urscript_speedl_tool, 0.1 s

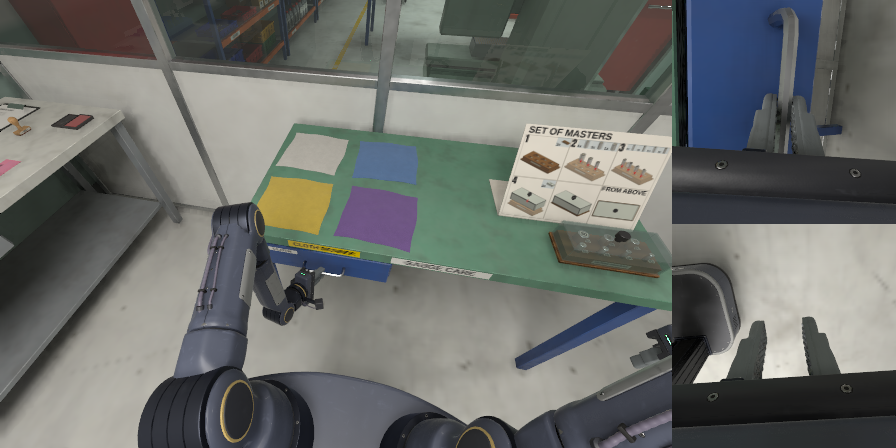R 602 584 140, 0 100 0, 98 0 -18, 31. L -54 857 496, 49 40 78, -8 91 -42, 12. Base. Head 10 50. Camera 1586, 0 77 64, 100 0 0

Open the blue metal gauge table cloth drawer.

speedl(in_tool([0.000, 0.000, 0.000, 0.00, 0.00, 0.00]), a=5) # right
rq_move(184) # right
speedl(in_tool([0.030, 0.046, -0.095, 0.00, 0.00, 0.00]), a=5) # left
rq_move(255) # left
set_base([0.000, 0.000, 0.00])
set_head([0.00, 0.00])
